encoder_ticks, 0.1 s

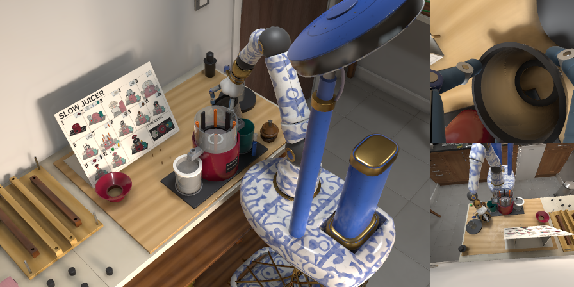R joints 13 30 -13 111 44 36 91, 529 -117 101, 29 20 -93, -81 -47 -35, 92, tips 0 -36 147, 55 31 147, -54 31 147. Torso joints 589. Base. Camera -516 971 1433, 49 -50 -72, -71 -71 0
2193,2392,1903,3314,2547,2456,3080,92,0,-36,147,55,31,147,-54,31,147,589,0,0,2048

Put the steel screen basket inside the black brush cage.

2301,2385,2006,3361,2704,2417,2893,77,0,-36,147,51,30,148,-51,30,147,589,0,0,2048
